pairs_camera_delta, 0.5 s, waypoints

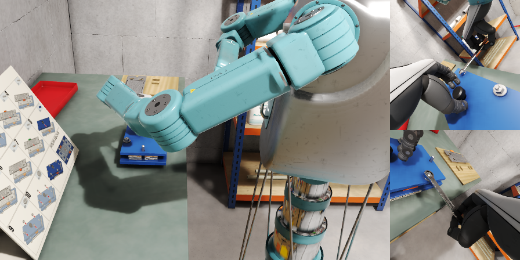R 17 -9 1234, -5 87 49, -33 -47 82, 0, tips 17 40 106, 19 50 107, 7 45 62. L -144 -15 1160, 3 72 69, -32 66 -68, 40, tips 15 -19 125, 24 -74 126, 6 -75 126. Base. Camera 635, 5 -87 -49

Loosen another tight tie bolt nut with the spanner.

R: position x=+0 y=+0 z=+0 grip=+1 thumb thumb_x=+1 thumb_y=+7 thumb_z=-4 index index_x=+1 index_y=-6 index_z=-3 middle middle_x=+0 middle_y=+0 middle_z=+0 | L: position x=+0 y=+0 z=+0 rotation rx=+0.0 ry=+0.0 rz=+0.0 grip=-17 thumb thumb_x=+0 thumb_y=-5 thumb_z=+0 index index_x=+0 index_y=+13 index_z=+0 middle middle_x=+0 middle_y=+12 middle_z=+0 | base forward=+0 left=+0 turn_left=+0.0
